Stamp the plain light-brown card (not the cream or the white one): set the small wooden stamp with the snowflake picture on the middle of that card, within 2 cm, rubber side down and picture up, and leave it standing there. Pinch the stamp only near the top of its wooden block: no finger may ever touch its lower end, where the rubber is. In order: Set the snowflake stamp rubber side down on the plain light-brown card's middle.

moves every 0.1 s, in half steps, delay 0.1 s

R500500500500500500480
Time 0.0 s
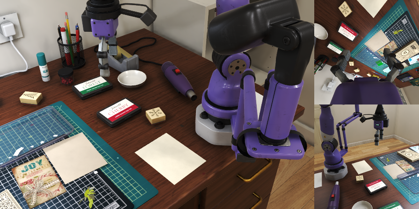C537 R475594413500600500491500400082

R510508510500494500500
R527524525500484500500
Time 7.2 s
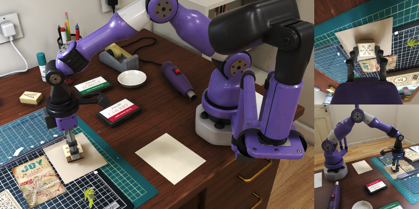C537 R450642398500600500541500409041

hold
hold
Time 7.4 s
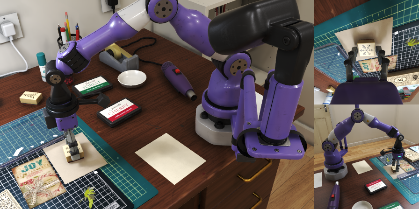C537 R450642398500600500541500409055

hold
R500488500500500500526
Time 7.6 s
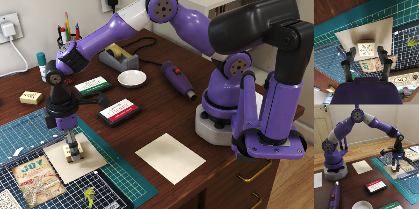C537 R450642398500600500541500409056

R500466500
R500438500
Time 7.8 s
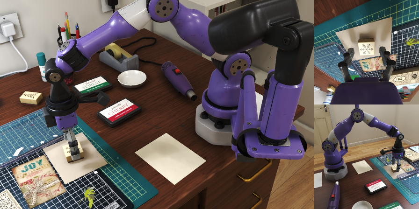C537 R450639398500600500541500409074

R500412500
R500408498
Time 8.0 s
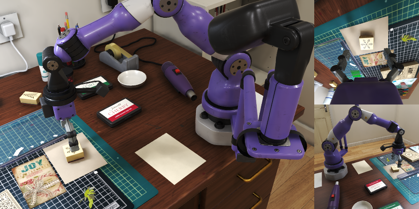C537 R450631398500600500541500409082

R500422498
R500448500
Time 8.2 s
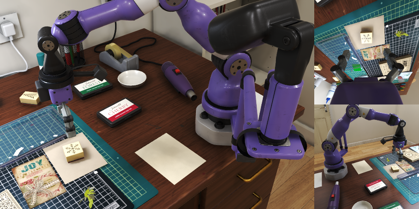C537 R450621398500600500541500409082

R500478500
hold
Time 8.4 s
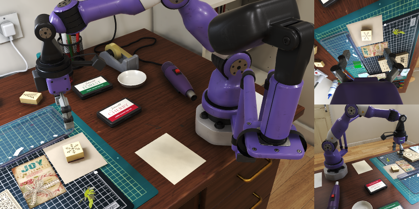C537 R450616398500600500541500409082

hold
hold
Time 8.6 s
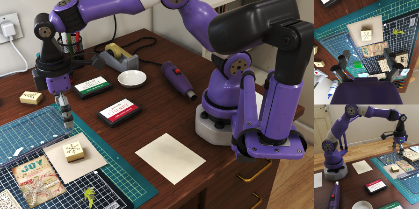C537 R450617398500600500541500409082

hold
hold
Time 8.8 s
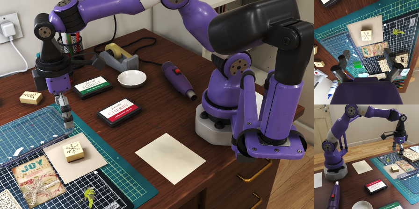C537 R450617398500600500541500409082

hold
hold
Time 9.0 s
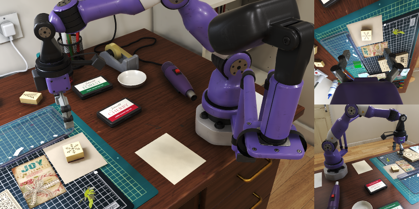C537 R450617398500600500541500409082

hold
